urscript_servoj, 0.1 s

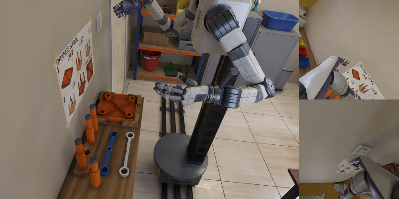R joints 26 32 -12 124 -105 56 -81, 506 -66 544, -3 99 14, 90 8 -43, 96, tips 15 -12 123, 21 106 124, 4 106 125, -13 107 122, -28 104 102. L joints -46 7 69 131 118 -38 29, 279 484 466, 85 -53 7, -53 -85 0, 96, tips 15 12 123, 23 -106 124, 6 -106 125, -10 -40 66, -21 -39 60. Torso joints 887. Base. Camera 347 1073 839, -2 -78 -62, -99 -5 10
servoj([0.4503, 0.5515, -0.2070, 2.1670, -1.8333, 0.9815, -1.4223]) # right
rq_move(0) # right
set_thumb([0.015, -0.012, 0.123]) # right
set_index([0.021, 0.106, 0.124]) # right
set_middle([0.004, 0.106, 0.125]) # right
set_ring([-0.013, 0.107, 0.122]) # right
set_little([-0.028, 0.104, 0.102]) # right
servoj([-0.8038, 0.1293, 1.1967, 2.2846, 2.0638, -0.6558, 0.5072]) # left
rq_move(0) # left
set_thumb([0.015, 0.012, 0.123]) # left
set_index([0.023, -0.106, 0.124]) # left
set_middle([0.006, -0.106, 0.125]) # left
set_ring([-0.010, -0.040, 0.066]) # left
set_little([-0.021, -0.039, 0.060]) # left
set_torso([0.887])
set_base([0.000, 0.000, 0.0000])

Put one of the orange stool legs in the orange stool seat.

servoj([0.4525, 0.5513, -0.2073, 2.1669, -1.8337, 0.9827, -1.4205]) # right
servoj([-0.8021, 0.1905, 1.1287, 2.2431, 1.8818, -0.6525, 0.6612]) # left
set_ring([-0.010, -0.040, 0.067]) # left
set_little([-0.022, -0.038, 0.060]) # left
